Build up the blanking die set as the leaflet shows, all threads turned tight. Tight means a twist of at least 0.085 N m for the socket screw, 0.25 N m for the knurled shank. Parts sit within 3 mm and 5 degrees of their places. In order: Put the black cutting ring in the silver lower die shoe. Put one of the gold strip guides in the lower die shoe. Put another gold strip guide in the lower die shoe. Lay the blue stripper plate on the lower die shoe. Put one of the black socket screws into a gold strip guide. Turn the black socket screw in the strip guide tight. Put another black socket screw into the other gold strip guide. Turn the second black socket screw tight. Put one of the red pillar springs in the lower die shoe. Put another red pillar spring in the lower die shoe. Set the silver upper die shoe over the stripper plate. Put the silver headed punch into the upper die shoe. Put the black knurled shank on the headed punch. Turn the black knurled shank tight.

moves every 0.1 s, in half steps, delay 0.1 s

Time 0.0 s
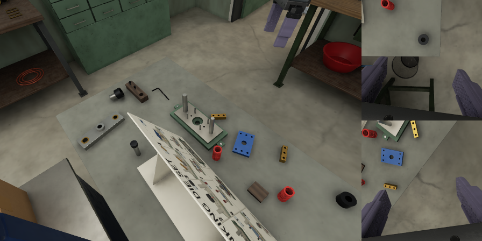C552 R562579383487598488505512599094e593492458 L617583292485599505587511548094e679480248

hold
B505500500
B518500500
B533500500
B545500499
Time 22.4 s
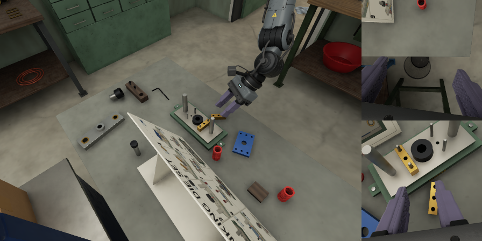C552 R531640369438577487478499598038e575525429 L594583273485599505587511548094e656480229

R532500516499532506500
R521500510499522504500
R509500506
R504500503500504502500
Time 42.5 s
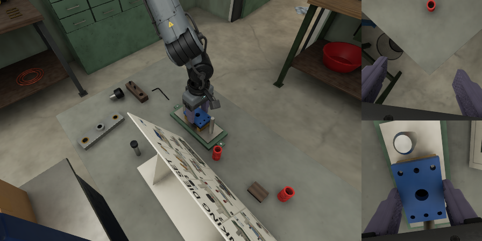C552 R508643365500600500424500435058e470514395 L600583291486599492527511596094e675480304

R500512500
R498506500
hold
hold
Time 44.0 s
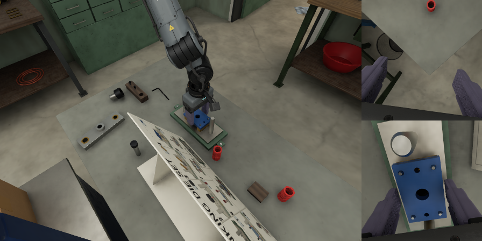C552 R509644365500600500424500435064e470514395 L600583291486599492527511596094e675480304

R491424505500502500460
R470424519500508500500
R447430538500514498500
R426452550500516498500
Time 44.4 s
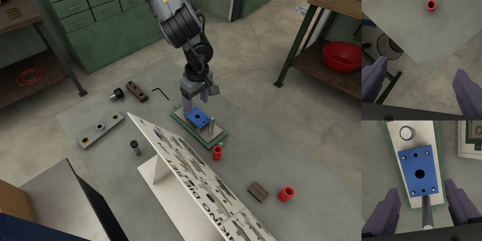C552 R506628367500600500422500437064e466500398 L600582291486599492527511596094e675480304

R417478557500518500500
R415498560500518500500
R413508560500518500500
R413516560500520500500
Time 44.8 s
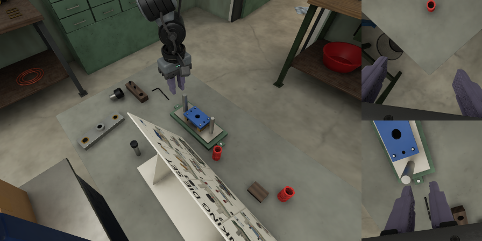C552 R488621380500600500415500448024e464483404 L600583291486599492527511596094e675480304

R415520560500520500500
R415524560500518500500
R415526560500518500500
R417528559500520500500
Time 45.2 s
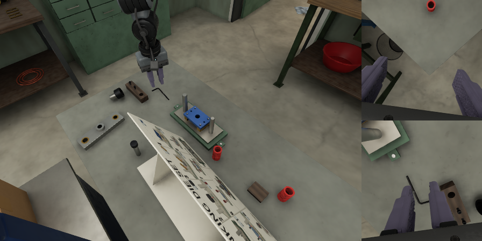C552 R469626393500600500408500461024e464481405 L600583291486599492527511596094e675480304

R417528557500520500500
R419526557500518500500
R426522552500516502500
R445518539500512502500
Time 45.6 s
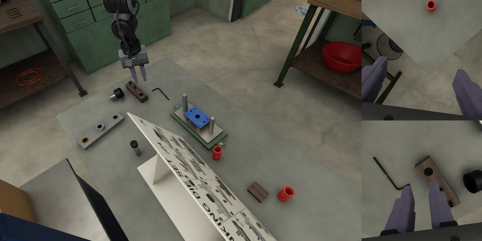C552 R451632406501600500403501475024e464487405 L600582291486599492527511596094e675480304

R463512524500508500500
R482506511
hold
R500500500
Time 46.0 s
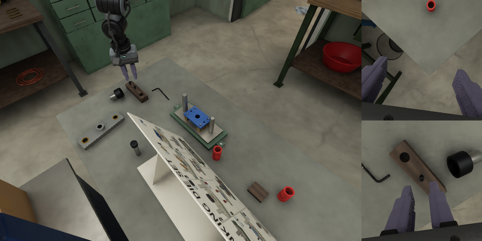C552 R442634412501600500402501482024e465492405 L600583291486599492527511596094e675480304

hold
R500502500
R502518500
R502534500500502502500
R502544500
